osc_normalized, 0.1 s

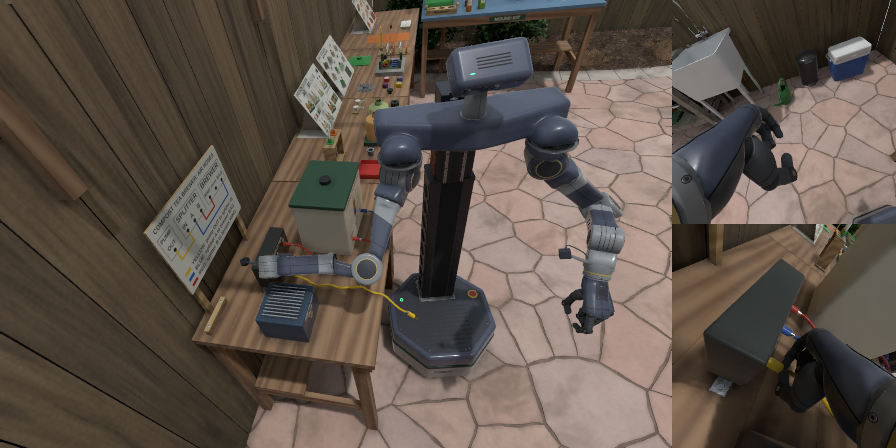R 143 -644 844, -3 -13 -99, -97 22 0, 0, tips 17 37 107, 18 55 109, 7 45 62, -10 44 56, -23 42 51. L 452 201 933, 0 -29 -96, -100 0 0, 14, tips 17 -26 107, 17 -68 107, 7 -43 74, -5 -39 67, -29 -38 58. Base. Camera 924 -313 1868, -70 -9 -71, 1 99 -14

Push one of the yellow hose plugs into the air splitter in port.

[0.000, 0.000, 0.000, 0.000, 0.000, 0.000, 1.00, 0.000, 0.000, 0.000, 0.000, 0.000, 0.000, 0.000, 0.000, 0.000, 0.000, 0.000, 0.000, 0.000, 0.000, 0.000, 0.000, 0.000, 0.000, 0.000, 0.000, 0.000, 0.70, 0.000, 0.000, 0.000, 0.000, 0.000, 0.000, 0.000, 0.000, 0.000, 0.000, 0.000, 0.000, 0.000, 0.000, 0.000, 0.000, 0.000, 0.000]
